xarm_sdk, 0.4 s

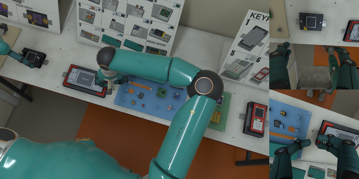R 424 18 913, 1 6 -100, -32 95 6, 14, tips 0 -16 130, 12 16 131, -12 15 130. L 380 393 991, 1 -1 -100, 0 -100 1, 126, tips 0 75 145, 12 -74 147, -12 -74 147. Base. Camera 134 -175 1794, 31 10 -94, 29 -96 -1
right.set_servo_cartesian([424.3, 18.5, 912.5, 176.8, 1.8, -161.5])
right.set_gripper_position(97)
right.move_thumb(0.0, -16.3, 129.8)
right.move_index(11.5, 15.5, 131.0)
right.move_middle(-11.5, 14.8, 130.5)
left.set_servo_cartesian([379.9, 392.5, 990.5, 179.5, -0.5, 0.1])
left.set_gripper_position(850)
left.move_thumb(0.0, 75.1, 145.4)
left.move_index(11.5, -74.0, 146.6)
left.move_middle(-11.5, -74.0, 146.5)
base.move(0.0, 0.0, 0.0)

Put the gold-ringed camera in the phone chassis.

right.set_servo_cartesian([399.8, -43.8, 902.3, 179.2, 0.9, -133.4])
right.set_gripper_position(100)
right.move_thumb(0.0, -16.3, 129.7)
right.move_index(11.5, 15.7, 131.1)
right.move_middle(-11.5, 14.9, 130.4)
left.set_servo_cartesian([379.8, 392.5, 990.5, 179.5, -0.4, 0.0])
base.move(0.0, -0.1, 0.0)
